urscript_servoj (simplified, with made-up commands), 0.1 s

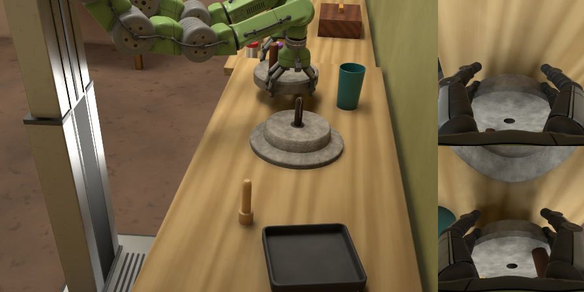R joints -28 32 29 42 142 125 -21, 575 102 1008, -2 12 -99, -99 -13 0, 102, tips 18 -59 147, 18 59 147, -18 66 145, -18 -66 145. L joints 16 9 44 59 66 -148 -127, 552 307 1009, 1 -10 -100, 99 11 0, 101, tips 18 59 146, 18 -58 147, -18 -66 145, -18 66 145. Torso joints 831. Base. Camera 482 -1227 1646, -8 84 -54, 100 9 -1
right: servoj([-0.4967, 0.5667, 0.5037, 0.7333, 2.4860, 2.1870, -0.3746])
right: rq_move(50)
right: set_thumb([0.018, -0.059, 0.147])
right: set_index([0.018, 0.059, 0.147])
right: set_middle([-0.018, 0.066, 0.145])
right: set_ring([-0.018, -0.066, 0.145])
left: servoj([0.2741, 0.1641, 0.7692, 1.0286, 1.1545, -2.5854, -2.2108])
left: rq_move(50)
left: set_thumb([0.018, 0.059, 0.146])
left: set_index([0.018, -0.058, 0.147])
left: set_middle([-0.018, -0.066, 0.145])
left: set_ring([-0.018, 0.066, 0.145])
set_torso([0.831])
set_base([0.000, 0.000, 0.0000])

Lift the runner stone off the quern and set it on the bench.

right: servoj([-0.5232, 0.5680, 0.4480, 0.7635, 2.5693, 2.0983, -0.2836])
right: set_thumb([0.018, -0.058, 0.147])
right: set_middle([-0.018, 0.017, 0.145])
right: set_ring([-0.018, -0.017, 0.144])
left: servoj([0.2664, 0.1913, 0.6668, 1.0658, 1.0980, -2.4769, -2.3175])
left: rq_move(49)
left: set_index([0.018, -0.059, 0.147])
left: set_middle([-0.018, -0.017, 0.144])
left: set_ring([-0.018, 0.018, 0.144])
set_torso([0.832])
set_base([0.000, 0.000, 0.0001])
